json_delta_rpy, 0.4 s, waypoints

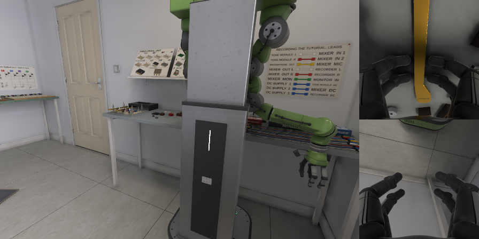R 36 -435 660, 0 0 -100, 98 22 0, 60, tips 18 -38 147, 18 38 147, -18 38 147, -18 -38 147. L 558 316 779, 0 0 -100, -98 -20 0, 28, tips 19 22 131, 18 -22 131, -18 -22 130, -18 22 131. Base. Camera -848 -172 1107, 88 42 -24, 43 -90 2

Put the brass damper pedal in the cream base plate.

{"right": {"position": {"x": -0.2, "y": -0.1, "z": -0.1}, "thumb": {"thumb_x": 0.0, "thumb_y": -0.4, "thumb_z": 0.0}, "index": {"index_x": 0.0, "index_y": 0.4, "index_z": 0.0}, "middle": {"middle_x": 0.0, "middle_y": 0.4, "middle_z": 0.0}, "ring": {"ring_x": 0.0, "ring_y": -0.4, "ring_z": 0.0}}, "left": {"position": {"x": -0.3, "y": 0.4, "z": -0.4}, "rotation": {"roll": 0.1, "pitch": 0.4, "yaw": 0.0}, "grip": 0.21, "thumb": {"thumb_x": 0.0, "thumb_y": -3.0, "thumb_z": 0.0}, "index": {"index_x": 0.0, "index_y": 2.5, "index_z": -0.1}, "middle": {"middle_x": 0.0, "middle_y": 2.5, "middle_z": 0.0}, "ring": {"ring_x": 0.0, "ring_y": -2.5, "ring_z": -0.1}}, "base": {"forward": 0.1, "left": -0.2, "turn_left": 0.0}}
